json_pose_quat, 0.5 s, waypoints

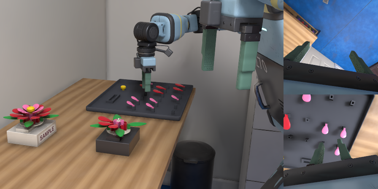R 416 -372 89, -2 0 -100, -17 98 1, 36. L 321 345 331, 1 0 -100, -25 97 0, 110. Base. Camera 475 902 470, -3 -95 -31, -100 3 2
{"right": {"position": [0.416, -0.372, 0.089], "rotation": [0.011, 0.087, -0.996, -0.003], "gripper": 0.036}, "left": {"position": [0.321, 0.345, 0.331], "rotation": [0.004, -0.125, 0.992, 0.001], "gripper": 0.110}, "base": [0.000, 0.000, 0.000]}

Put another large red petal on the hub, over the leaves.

{"right": {"position": [0.374, -0.513, 0.059], "rotation": [0.020, -0.139, -0.990, -0.004]}}
